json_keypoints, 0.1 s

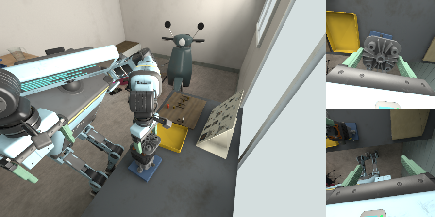R 336 -272 1125, 0 0 -100, 0 -100 0, 110. L 501 -53 980, 0 0 -100, -22 -98 0, 93. Base. Camera 677 -371 1484, -24 70 -67, 95 33 0
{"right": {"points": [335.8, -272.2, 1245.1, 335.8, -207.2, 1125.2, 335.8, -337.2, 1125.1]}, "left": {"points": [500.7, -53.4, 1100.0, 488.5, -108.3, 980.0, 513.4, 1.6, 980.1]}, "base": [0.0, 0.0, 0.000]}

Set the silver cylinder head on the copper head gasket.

{"right": {"points": [335.6, -272.1, 1245.3, 335.6, -207.1, 1125.3, 335.6, -337.1, 1125.3]}, "left": {"points": [492.1, -50.7, 1099.0, 481.2, -100.1, 979.0, 503.6, -1.0, 979.1]}, "base": [0.0, 0.1, 0.000]}
